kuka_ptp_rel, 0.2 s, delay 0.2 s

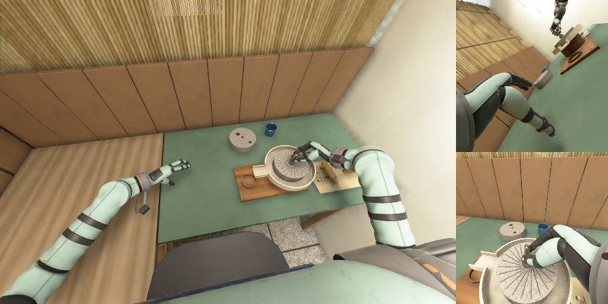R joints -10 31 20 124 89 -82 49, 371 -310 142, 11 68 -73, 99 -17 -1, 0, tips 13 30 105, 13 48 105, 5 38 54. L joints 9 39 -28 105 99 -37 -47, 418 109 63, 29 -50 -82, -41 71 -58, 81, tips 13 10 103, 18 -89 104, 3 -89 105. Torso joints 312. Base. Camera 97 -14 613, 58 -11 -81, -17 -98 1

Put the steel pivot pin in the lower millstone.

R: PTP_REL {A1 -0.02, A2 -0.11, A3 -0.06, A4 -0.14, A5 -0.08, A6 0.10, A7 -0.23}
R: GRIP(0.0)
R: SET_thumb({thumb_x -1.0, thumb_y -6.1, thumb_z 1.0})
R: SET_index({index_x -0.9, index_y 5.1, index_z 1.1})
